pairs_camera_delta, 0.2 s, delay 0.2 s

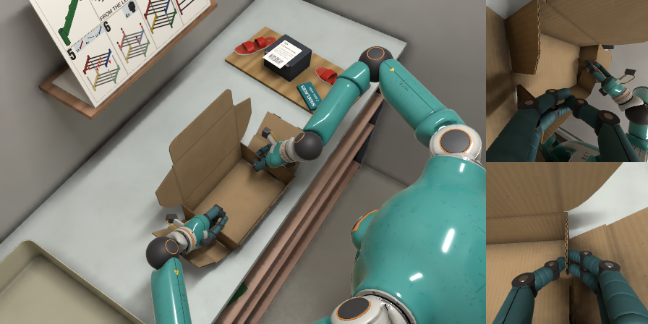R 44 -6 1393, -51 14 85, 60 -65 47, 0, tips 0 -8 145, 12 8 146, -12 8 146. L -57 141 1229, 49 -24 84, 33 -84 -43, 0, tips 0 5 145, 12 -3 146, -12 -1 145. Base. Camera 1195, 0 -57 -82

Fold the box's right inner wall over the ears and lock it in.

R: position x=+0 y=+1 z=+5 rotation rx=+0.0 ry=+0.6 rz=-0.3 grip=+1 thumb thumb_x=+0 thumb_y=+6 thumb_z=-2 index index_x=+0 index_y=-4 index_z=-1 middle middle_x=+0 middle_y=-5 middle_z=-2 | L: position x=-11 y=+3 z=+18 rotation rx=-0.2 ry=+0.2 rz=-0.1 thumb thumb_x=+0 thumb_y=-1 thumb_z=-1 index index_x=+0 index_y=+1 index_z=+0 middle middle_x=+0 middle_y=-4 middle_z=+1 | base forward=+0 left=+0 turn_left=+0.0
